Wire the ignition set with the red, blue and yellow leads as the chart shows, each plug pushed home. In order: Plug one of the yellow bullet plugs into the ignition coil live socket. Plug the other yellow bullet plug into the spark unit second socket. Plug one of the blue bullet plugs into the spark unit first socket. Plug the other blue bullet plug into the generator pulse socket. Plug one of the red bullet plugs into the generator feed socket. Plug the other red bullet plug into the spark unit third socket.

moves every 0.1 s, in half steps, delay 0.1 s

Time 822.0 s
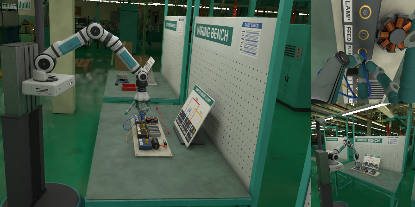C516 R489656737506600495573493432009t500487647i611464631m507510647r493509647l388464630e411525723

R496516498t500503499m498498499r502498499l499500499
R494518499t500505497i499500501m497496497r503496497l501500501
R493522500t500506497i495502504m496495497l505501504
R491526501t500505497i492503507m497496497r503496498l507502505
R493520500t500506497m496496497l507502506
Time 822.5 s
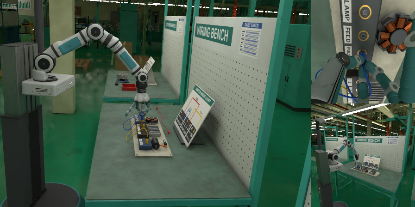C516 R489658737506600495573492432004t500490645i609464632m506508646r494507645l391465633e412526724

Ri494502505l506502505
Rm496495497r504495498l506502504
hold
Ri498501501l501500501
R494510499t500504498i501500499m497497498r503497498l496499497
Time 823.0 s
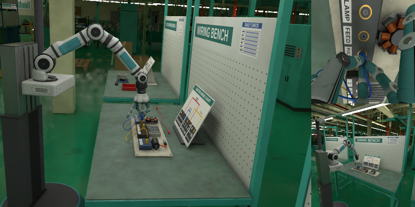C516 R489659737507600495573492432004t500490645i601467639m506508646r494508645l403468642e412527724

R499498498t500501499i506498496m499499499r501499499l489496492
R499490498t500495501i512496490m503504501r497505501l485495488
R499486498501500502500t500495501i511496491r497504501l487496490
R498480497t500494501m504505501r496506501l492498493
R496476498t500498501i506498494m501502501r498502501
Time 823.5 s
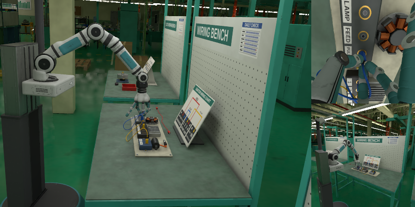C516 R489657737505600495573493432010t500487646i608465634m508510646r493510646l394465635e412526724

R497462499t500497500i504499497m502503500r498503500l496499496
R499446498t500494500m504505500r496505500
R498436497t500491500m506508500r495508500
R498428497t500489500m507510500r493510500
R499426498t500491500m506508500
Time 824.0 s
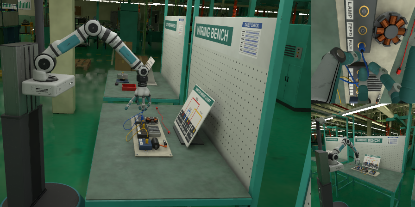C516 R489646737505600495573493432025t500479647i612464629m512516646r488516646l388464630e407520723

R497430499
R497452499
R499480498
hold
hold
